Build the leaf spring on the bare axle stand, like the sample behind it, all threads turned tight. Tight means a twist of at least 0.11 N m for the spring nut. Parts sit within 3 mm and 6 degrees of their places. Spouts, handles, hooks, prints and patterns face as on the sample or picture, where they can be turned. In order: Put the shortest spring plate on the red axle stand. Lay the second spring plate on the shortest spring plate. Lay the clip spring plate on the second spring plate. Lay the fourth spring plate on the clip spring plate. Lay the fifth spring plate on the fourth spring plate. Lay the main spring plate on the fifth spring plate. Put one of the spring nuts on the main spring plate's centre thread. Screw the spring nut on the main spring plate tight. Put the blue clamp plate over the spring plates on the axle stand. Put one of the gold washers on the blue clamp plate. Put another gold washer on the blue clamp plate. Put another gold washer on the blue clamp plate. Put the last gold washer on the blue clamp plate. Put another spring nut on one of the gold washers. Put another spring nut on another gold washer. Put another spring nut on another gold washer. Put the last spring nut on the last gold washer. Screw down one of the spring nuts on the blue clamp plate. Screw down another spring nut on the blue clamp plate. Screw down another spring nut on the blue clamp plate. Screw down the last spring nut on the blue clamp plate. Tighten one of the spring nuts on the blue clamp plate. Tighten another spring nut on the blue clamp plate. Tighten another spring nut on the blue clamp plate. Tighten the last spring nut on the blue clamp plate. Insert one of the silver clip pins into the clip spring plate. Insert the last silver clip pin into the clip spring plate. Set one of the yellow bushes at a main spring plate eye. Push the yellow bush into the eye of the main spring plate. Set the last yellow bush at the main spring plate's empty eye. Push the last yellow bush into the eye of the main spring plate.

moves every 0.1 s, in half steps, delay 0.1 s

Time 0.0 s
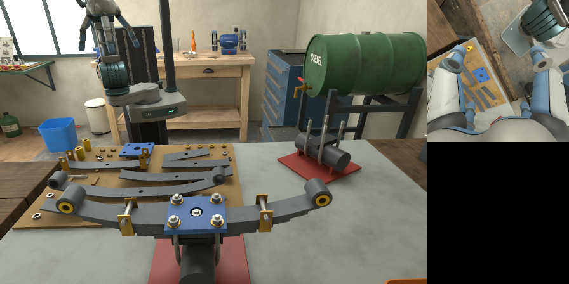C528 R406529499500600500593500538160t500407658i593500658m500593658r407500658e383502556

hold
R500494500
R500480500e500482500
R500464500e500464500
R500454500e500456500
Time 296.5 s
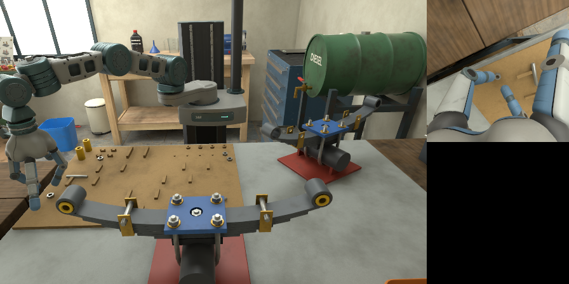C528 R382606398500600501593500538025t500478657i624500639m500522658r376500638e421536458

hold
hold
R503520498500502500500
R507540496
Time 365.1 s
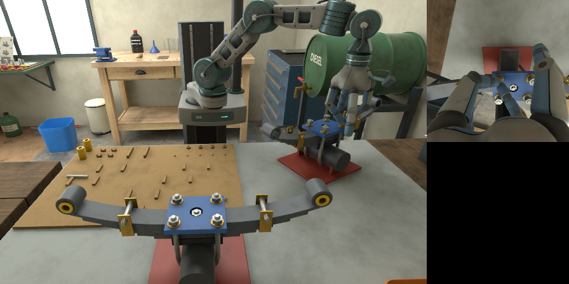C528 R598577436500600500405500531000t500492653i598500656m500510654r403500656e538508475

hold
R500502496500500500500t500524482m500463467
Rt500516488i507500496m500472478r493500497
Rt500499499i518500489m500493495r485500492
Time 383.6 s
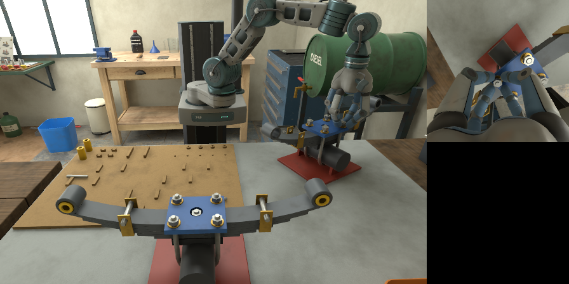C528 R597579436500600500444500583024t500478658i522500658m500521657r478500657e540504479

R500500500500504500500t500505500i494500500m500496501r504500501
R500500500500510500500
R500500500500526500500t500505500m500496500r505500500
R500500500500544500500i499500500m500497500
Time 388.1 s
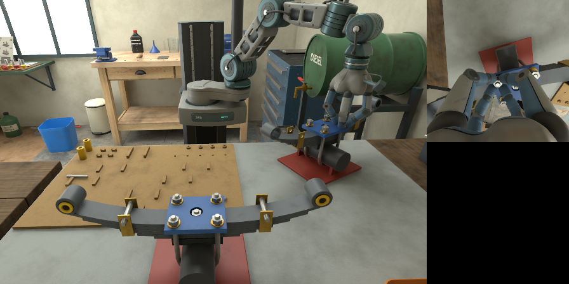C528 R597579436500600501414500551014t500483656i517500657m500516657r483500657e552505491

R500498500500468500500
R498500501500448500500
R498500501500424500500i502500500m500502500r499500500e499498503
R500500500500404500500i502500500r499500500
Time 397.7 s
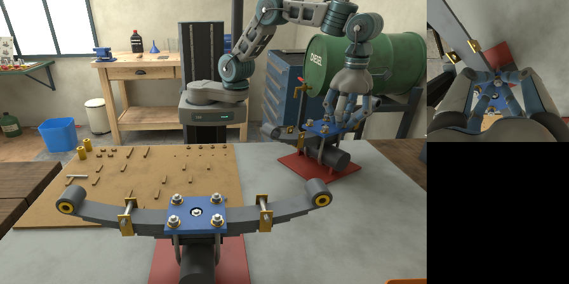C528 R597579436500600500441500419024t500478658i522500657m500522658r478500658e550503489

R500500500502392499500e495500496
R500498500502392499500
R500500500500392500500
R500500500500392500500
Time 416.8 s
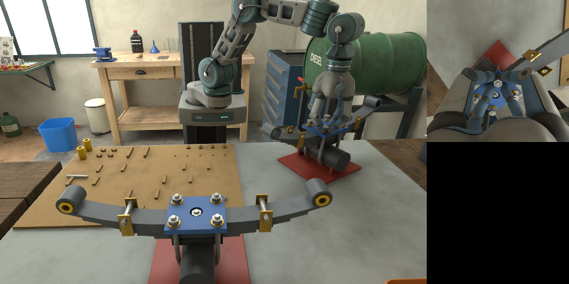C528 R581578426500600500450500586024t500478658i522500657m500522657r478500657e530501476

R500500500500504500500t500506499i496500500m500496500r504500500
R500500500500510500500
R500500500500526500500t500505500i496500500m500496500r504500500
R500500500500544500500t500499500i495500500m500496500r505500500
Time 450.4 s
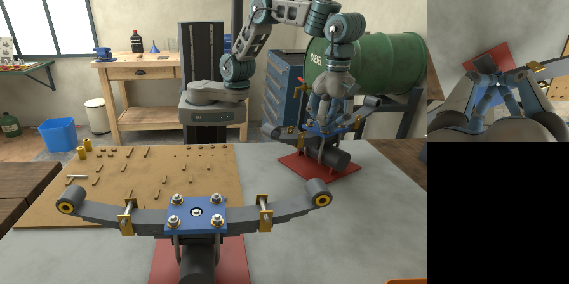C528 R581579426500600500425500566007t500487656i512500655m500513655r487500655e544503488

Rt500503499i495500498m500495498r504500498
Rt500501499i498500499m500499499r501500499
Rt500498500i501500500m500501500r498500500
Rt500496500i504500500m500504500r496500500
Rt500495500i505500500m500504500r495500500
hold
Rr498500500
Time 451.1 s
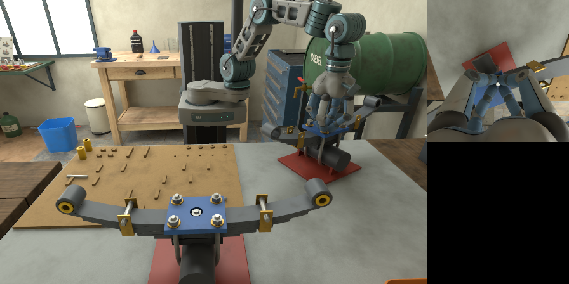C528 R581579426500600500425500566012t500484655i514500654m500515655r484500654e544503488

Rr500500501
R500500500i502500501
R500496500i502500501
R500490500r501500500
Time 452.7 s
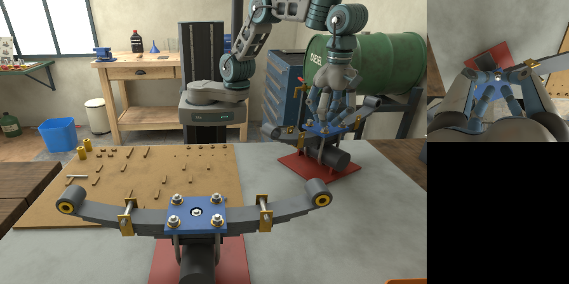C528 R581574426500600500425500566024t500478658i521500657m500522657r478500657e544502488

R496500505502470499500
R495500508502440499500
R496500505500414500500
R497500507500400500500
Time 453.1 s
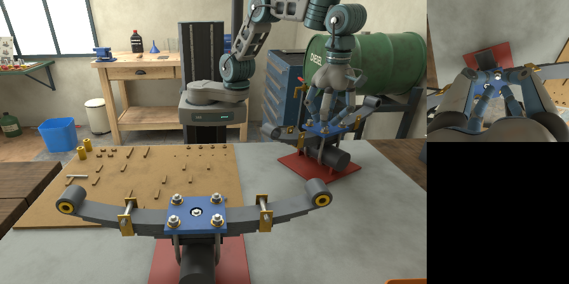C528 R580574427500600501411500546025t500478658i521500657m500522657r478500658e543501488

R495500508500396500500e494494506
R494498506499396498500e494494506
R497498507500396500500
R496500505500396500500
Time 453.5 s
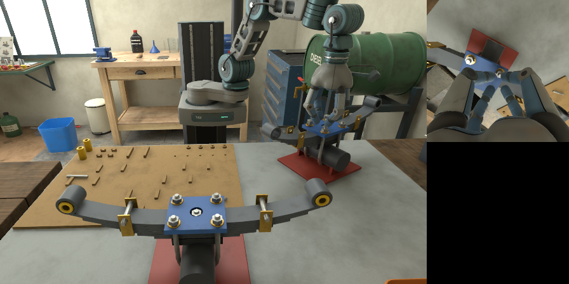C528 R580574429500600500404500472025t500478658i521500657m500522657r478500658e541499489

R494500506500398500500
R495500508500398500500
R495500508500396500500
R494500509500396500500
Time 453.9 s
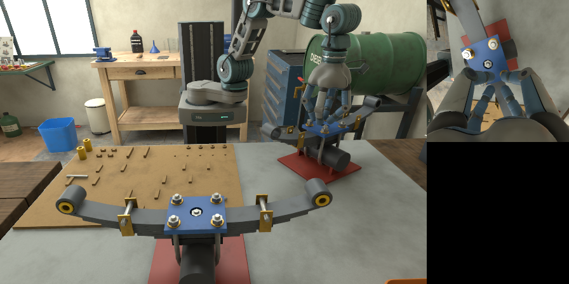C528 R579574430500600500450500413025t500478658i521500657m500522657r478500658e539498489

R492500510500396500500
R493500512500396500500
R495500510502396499500
R495500510501398502500
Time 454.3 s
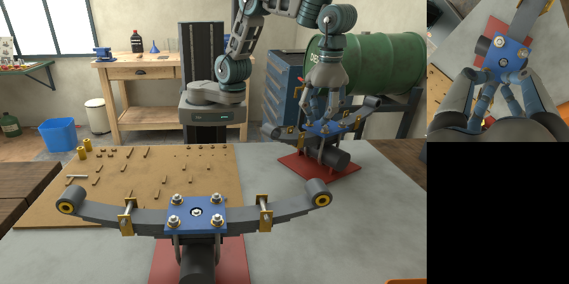C528 R578574432500600500525500403025t500478658i521500657m500522657r478500658e535496490

R493498512500398500500
R493498512500396500500
R492500510500396500500e489496502
R494500509500396500500
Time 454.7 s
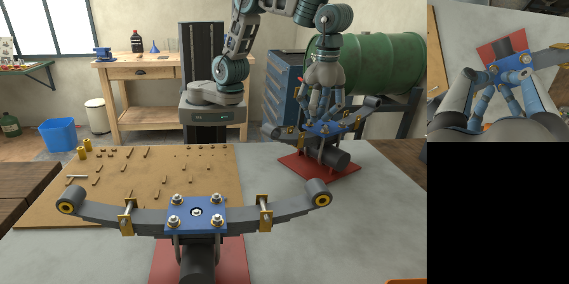C528 R576574435500600500585500448025t500478658i521500657m500522657r478500658e532494490

R497500509500398500500
R495500508500398500500
R496500505500396500500
R499500506500396500500
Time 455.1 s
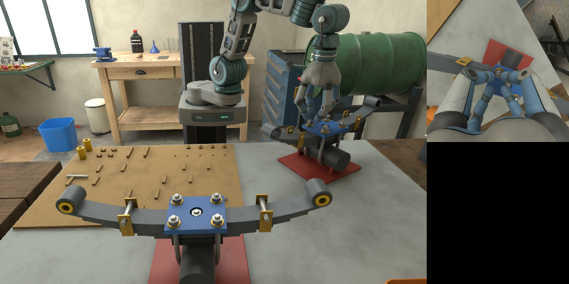C528 R575574437500600500595500531025t500478658i521500657m500522657r478500658e528493489

R496500505500396500500
R496500505500396500500
R496500505500398500500
R497500507500398500500
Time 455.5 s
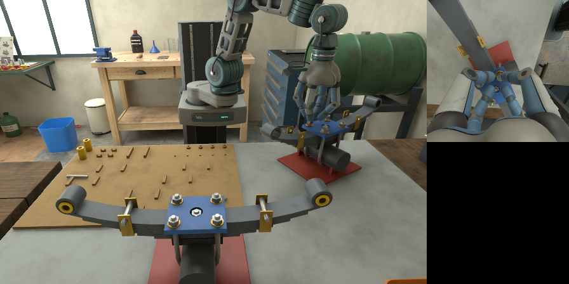C528 R575574438500600500547500589025t500478658i521500657m500522657r478500658e525493488

R497500507500396500500
R496498505500396500500e490498499
R498500504500404500500
R499500503500440500500
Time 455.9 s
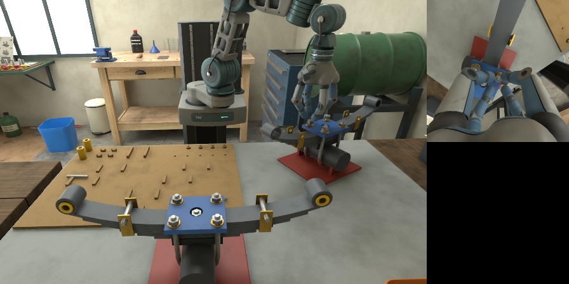C528 R574574439500600500481500598025t500478658i521500657m500522657r478500658e523493487

R498500501500478500500
hold
hold
hold
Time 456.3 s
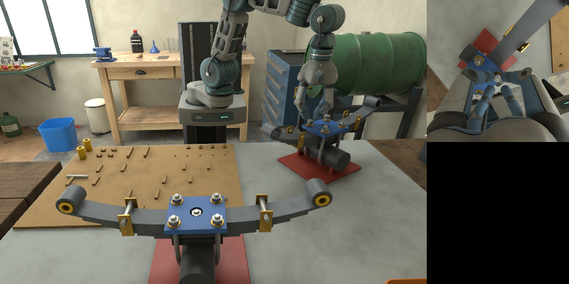C528 R574574439500600500456500590025t500478658i521500657m500522657r478500658e522493487

hold
hold
R500518500499490498500
R501532497499482498500
R499524498502486499500
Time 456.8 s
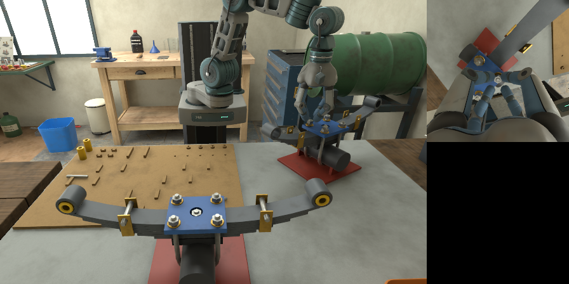C528 R574576439500600500451500587025t500478658i521500657m500522657r478500658e522493487

hold
R500500500
R500500500
Rt500505500i496500500m500495500r505500500
R500500500500504500500
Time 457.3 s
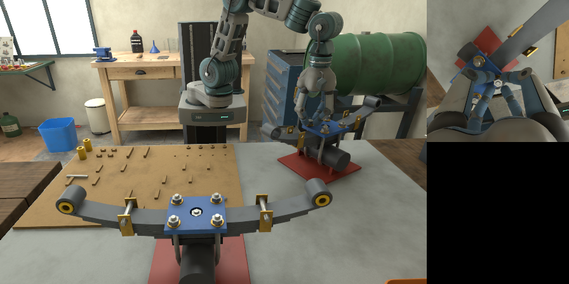C528 R574578439500600501448500585025t500478658i521500657m500522657r478500658e522494486

R500500500500510500500t500505500i496500500m500495500r505500500
R500500500500524500500t500501500i495500500m500495500r505500500
R498500501500542500500t500502499i498500499m500498499r502500499
R498500501500570500500t500505497i493500496m500493496r507500496
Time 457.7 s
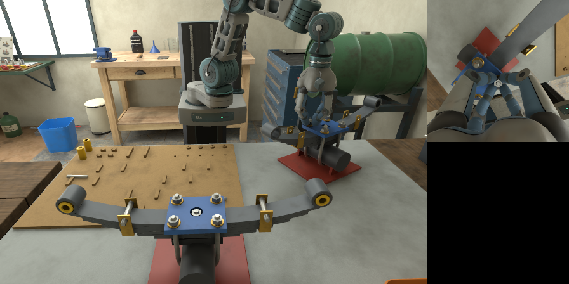C528 R574578439501600501456500590016t500482658i518500658m500518658r483500658e522494486

R500500500501592502500t500509495i488500493m500488493r512500493
R501500502501602502500t500510495i486500492m500486492r515500492
R501498502500606500500
R501498502500606500500i487500493r513500493
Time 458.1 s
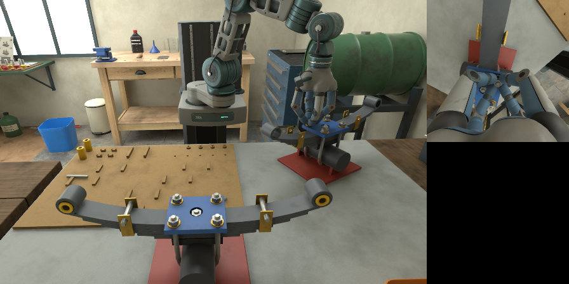C528 R574579439500600501516499599013t500484657i517500656m500516657r484500657e524493487

R501498502501606502500
R501498502501606502500e517498515
R501498502500606500500
R501498502500604500500
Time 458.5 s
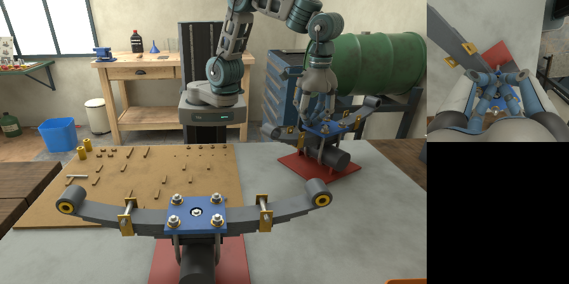C528 R574579439500600501582499558013t500484657i516500656m500516656r484500657e527493490

R501498502500604500500
R501498502501606502500
R501498502501606502500
R501498502500604500500
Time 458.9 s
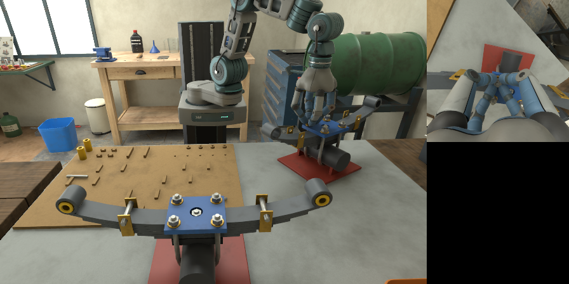C528 R574579439500600500599500483013t500484657i516500656m500516656r484500657e529493492

R501498502500604500500
R501498502500606500500
R501498502500606500500
R501498502500606500500
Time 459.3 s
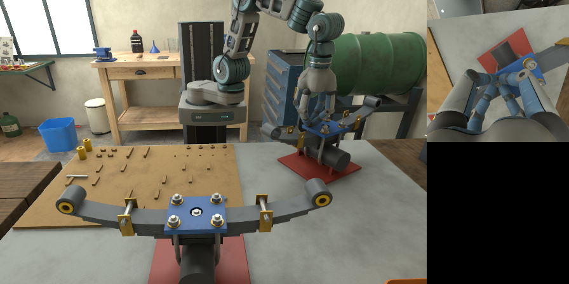C528 R574579439500600500558500419013t500484657i516500656m500516656r484500657e531493494

R501498502500606500500
R501498502500606500500
R501498502500604500500e515504512
R500498500500604500500
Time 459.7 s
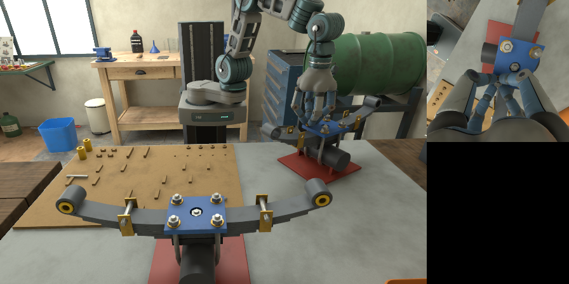C528 R574579439500600500483500401013t500484657i516500656m500516656r484500657e534493495

R501498502500606500500
R500498500500606500500
R500498500500606500500
R500498500500606500500
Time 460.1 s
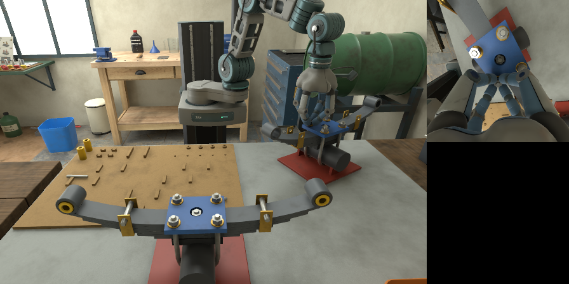C528 R574579439500600501419500442013t500484657i516500656m500516656r484500657e536494497

R500498500500604500500
R500498500500604500500
R501498502500606500500
R501498502500606500500
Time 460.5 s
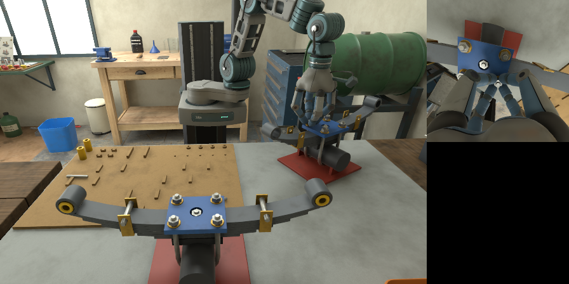C528 R574579439500600501401500516013t500484657i516500656m500516656r484500657e537495498

R501498502500598500500
R500498500501562502500
R500498500501524502500
hold
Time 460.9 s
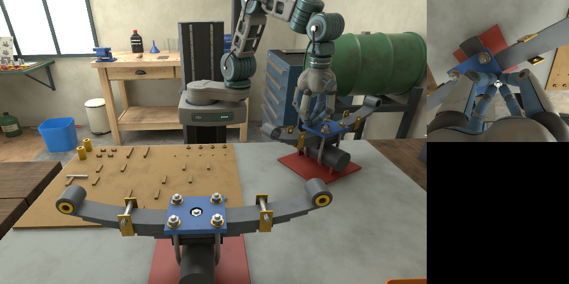C528 R574579439500600501431500573013t500484657i516500656m500516656r484500657e539496499

Rt500505498i491500496m499491496r509500496
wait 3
R500496500
hold
hold
R501498502497498499500t500504498i493500497m500493497r507500497
Rt500501499i498500499m500498499r502500499
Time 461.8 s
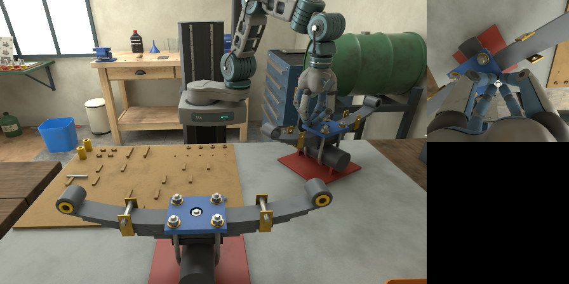C528 R574579439500600501433499574013t500484657i517500657m500516657r484500657e539496499

R498496501500492500500t500499500i501500500m500501500r499500500
R500498500501484502500t500497500i503500500m500503500r497500500
R500498500500470500500t500497500i503500500m500503500r496500500
R498500501500450500500
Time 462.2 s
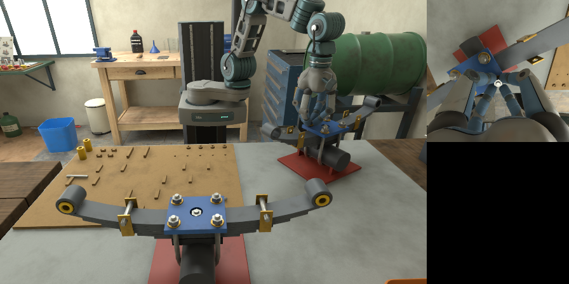C528 R574579439500600500426500567018t500482657i519500657m500519657r482500657e538495499

R498500501500422500500i501500500r498500500
R500500500500400500500t500498500m500501500r498500500e499500498
R500500500500392500500i501500500m500501500
R500500500500390500500m500501500
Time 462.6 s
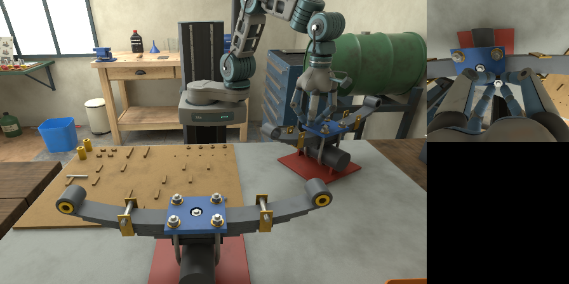C528 R574579439500600500403500523021t500480657i521500657m500520657r479500657e538495499

R499500498500388500500m500501500
R497500499502388499500
R498500501502388499500m500501500
R500500500500390500500
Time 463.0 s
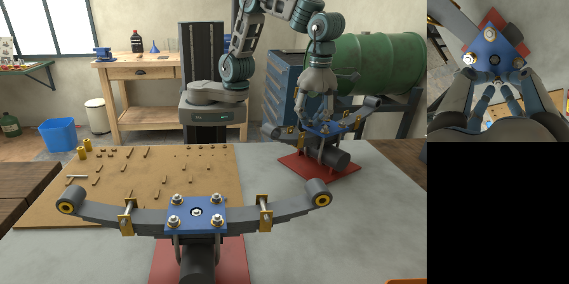C528 R574579439500600500417500444024t500478657i521500657m500521657r478500657e536494497

R500500500500390500500
R500500500500388500500
R500498500500388500500
R500498500500388500500
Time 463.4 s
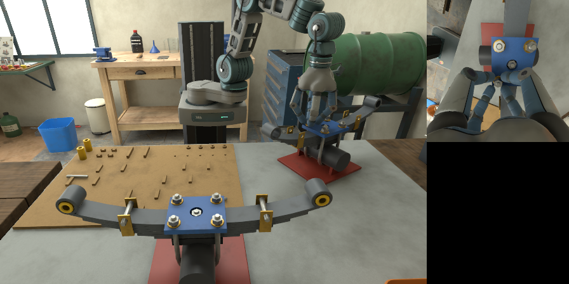C528 R574579439500600500485500401024t500478657i522500657m500522657r478500657e534494496

R500500500500390500500e494498494
R499500498502390499500
R500500500502388499500
R497500499500388500500
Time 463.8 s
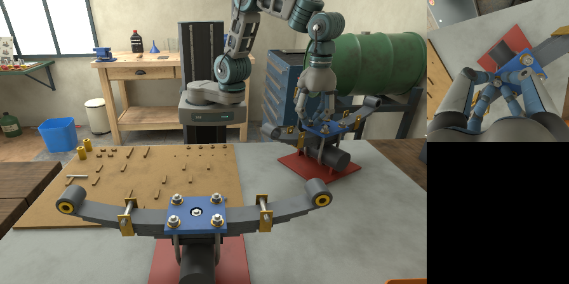C528 R574578439500600500563500422024t500478657i522500657m500522657r478500657e532493494

R498500501499388498500
R501500502500390500500
R500500500500390500500
R500500500500388500500
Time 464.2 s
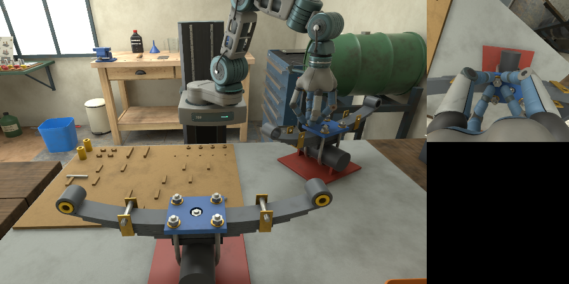C528 R574579439500600500600500494024t500478657i522500657m500522657r478500657e529493492

R500500500500388500500
R500500500500390500500
R499500498499390498500e491500494
R499498498499388498500
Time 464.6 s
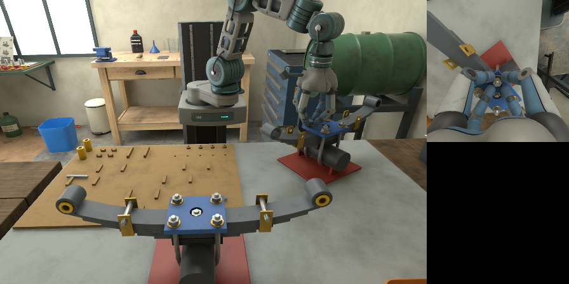C528 R574579439500600500572500569024t500478657i522500657m500522657r478500657e526493489

R501498502500388500500
R498500501500388500500
R499500498500390500500
R500500500500396500500
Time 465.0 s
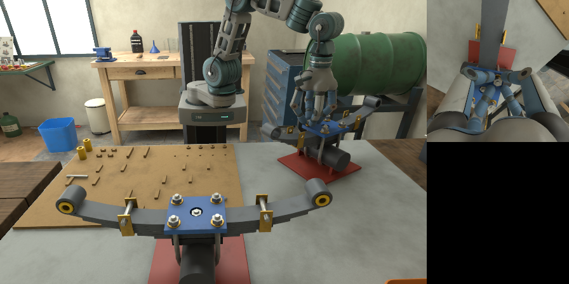C528 R574579439500600500498500600024t500478657i522500657m500522657r478500657e524493487

R500500500500434500500
hold
hold
hold
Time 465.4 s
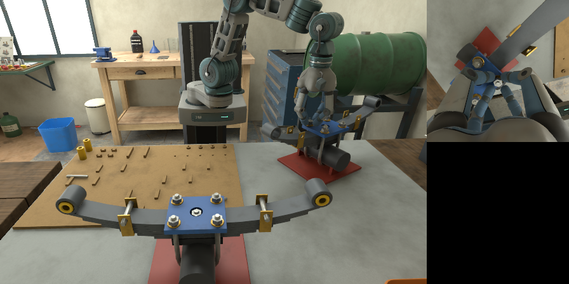C528 R574579439500600500450500587024t500478657i522500657m500522657r478500657e523494486

hold
hold
R500502500
hold
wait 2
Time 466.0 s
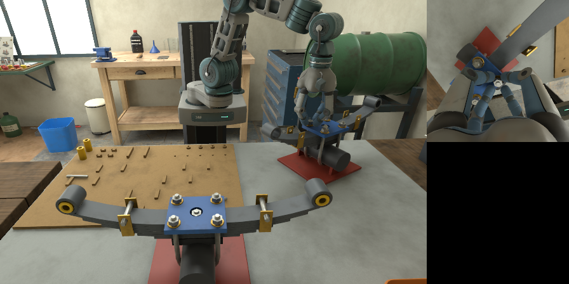C528 R574579439500600500451500587024t500478657i522500657m500522657r478500657e523494486

R500500500500502500500t500504500i496500500m500495500r504500500
R500500500500510500500
R500500500500524500500t500504500i496500500r504500500
R498498501500544500500t500504500i501500500m500495500r504500500
R500498500500572500500t500500499i499500500m500499500r501500500
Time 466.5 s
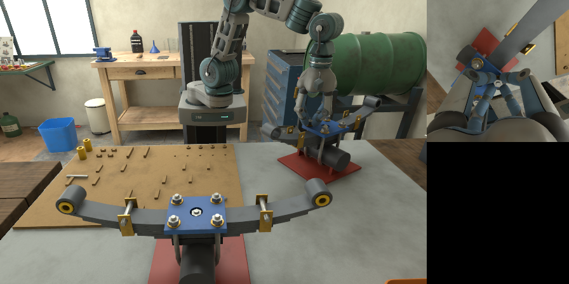C528 R574579439500600500458500591017t500482657i519500658m500518657r482500657e523494486

R500500500500596500500t500503498i493500497m500494497r506500497
R500500500500608500500t500507496i487500494m500488493r511500494
R500500500500610500500t500509496i485500493m500485492r514500493e515498516
R500500500500610500500i487500493m500487493r512500493
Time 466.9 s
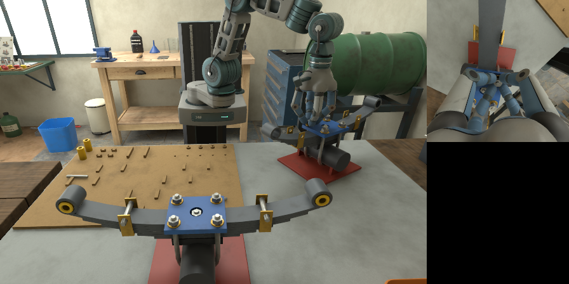C528 R574579439500600500522500598014t500483656i517500657m500516657r484500657e524493487

R500498500500610500500m500487493
R498498501500610500500
R499500503501610502500
R501500502501610502500
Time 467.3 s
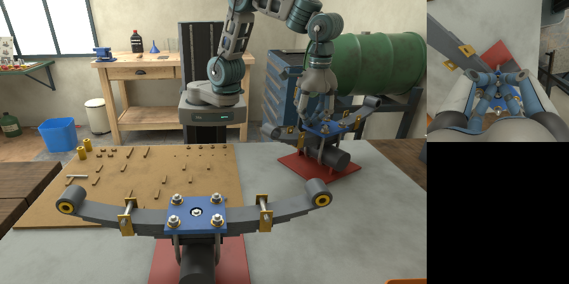C528 R574579439501600500586500551013t500484656i516500656m500516657r484500656e527493490

R500498500500610500500
R499498503500610500500
R499498503500610500500
R501498502500610500500
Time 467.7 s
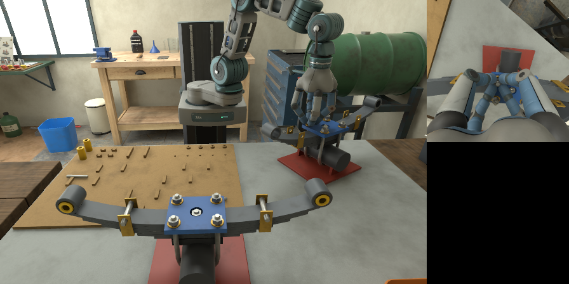C528 R574579439500600500596500472013t500484656i516500656m500516657r484500656e529493492

R501498502500610500500
R501498502502610499500
R501498502502610499500e518502512
R501498502500610500500
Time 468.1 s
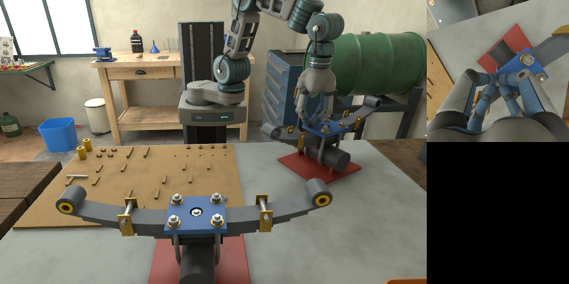C528 R574579439500600500545500411013t500484656i516500656m500516657r484500656e532493494

R501498502500610500500
R501498502500610500500
R501498502500610500500
R501498502500610500500
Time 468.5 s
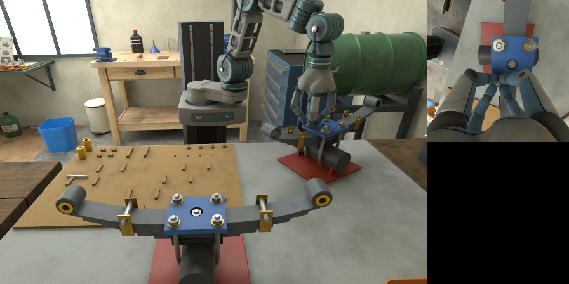C528 R574579439500600500465500406013t500484656i516500656m500516657r484500656e535494496

R501498502500610500500m499486492r511499494
R503500501500610500500i488499494m499486492
R503498501500610500500i488499494m499486493r511499495
R503498501500610500500i488499494m499486493r511499495
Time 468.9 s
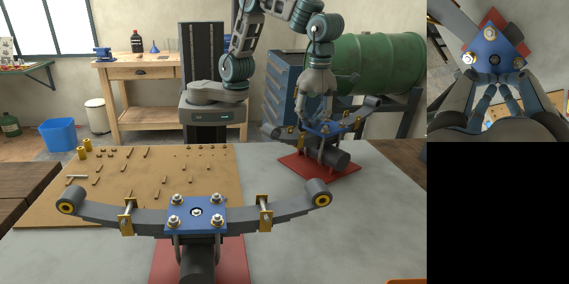C528 R574579439500600500408500461013t500484656i516500656m500516656r484500656e537494498

R503498501500610500500i488499494m499486493r511499495
R501498502500610500500i488499494m499486492
R500500500500602500500i488499494m499486492
R502498499500564500500m499486492
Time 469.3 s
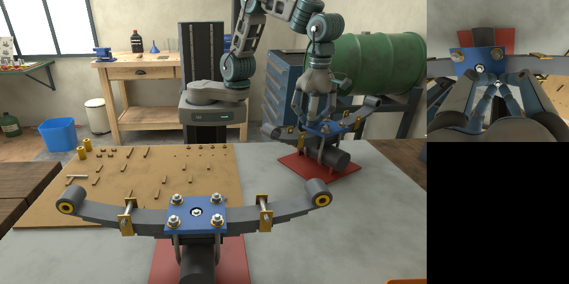C528 R574579439500600500409500541013t500484656i517500657m500516657r484500656e538495499

R502498499500524500500i488499494m498487493
Ri488499494m498486493
Ri488499494m498486493
Rt500506497i491499495m499490495r508499496
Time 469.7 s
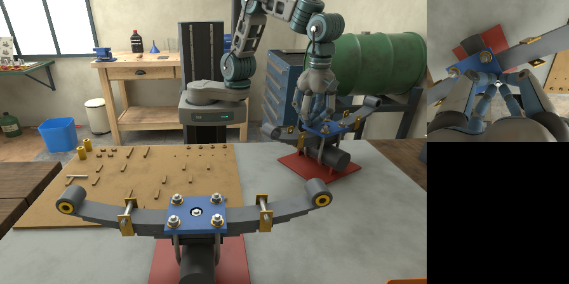C528 R574579439500600500425500566013t500484656i517500657m500516657r484500656e539495499

Rt500502499i497500498m500496498r503500498
R500498500500496500500t500499500i501500500m500501500r499500500
R500500500500490500500t500497500i503500500m500503500r497500500
R500500500500484500500
R500500500500468500500
